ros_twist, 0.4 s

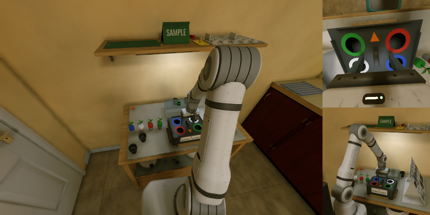R 493 -96 143, 1 0 -100, -8 100 0, 74. Base. Camera 7 142 750, 73 -7 -68, -10 -100 0

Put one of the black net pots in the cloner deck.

twist: {linear: {x: -0.011, y: 0.115, z: 0.077}, angular: {x: 0.00, y: 0.00, z: -0.16}}
gripper: {position: 0.074}
cmd_vel: {linear: {x: 0.000, y: 0.000}, angular: {z: 0.000}}
